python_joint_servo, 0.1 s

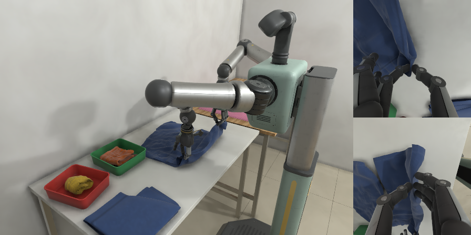R joints 108 36 -116 134 -70 -2 4, 382 -155 131, 5 0 -100, -100 -1 -5, 0, tips 0 -8 144, 23 15 148, 0 10 146, -23 12 148. L joints 103 49 -123 133 -63 -14 137, 386 210 75, 9 -6 -99, -85 52 -11, 0, tips 0 7 146, 23 -78 145, 0 -10 148, -23 -78 145. Torso joints 747. Base. Camera -181 1097 764, 52 -75 -41, -82 -57 0
right.servo_j([1.893, 0.633, -2.024, 2.344, -1.214, -0.039, 0.078])
right.gripper.move(0.000)
right.move_thumb(0.000, -0.008, 0.144)
right.move_index(0.023, 0.015, 0.148)
right.move_middle(0.000, 0.010, 0.146)
right.move_ring(-0.023, 0.012, 0.148)
left.servo_j([1.790, 0.859, -2.151, 2.323, -1.093, -0.248, 2.392])
left.gripper.move(0.000)
left.move_thumb(0.000, 0.007, 0.146)
left.move_index(0.023, -0.078, 0.145)
left.move_middle(0.000, -0.010, 0.148)
left.move_ring(-0.023, -0.078, 0.145)
torso.move(0.747)
base.move(0.000, 0.000, 0.000)

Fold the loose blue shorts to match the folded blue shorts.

right.servo_j([1.928, 0.637, -1.998, 2.290, -1.231, 0.021, 0.030])
right.move_thumb(0.000, -0.005, 0.143)
right.move_middle(0.000, 0.002, 0.143)
right.move_ring(-0.023, 0.011, 0.148)
left.servo_j([1.826, 0.848, -2.124, 2.294, -1.123, -0.204, 2.398])
left.move_thumb(0.000, -0.020, 0.129)
left.move_middle(0.000, 0.030, 0.121)
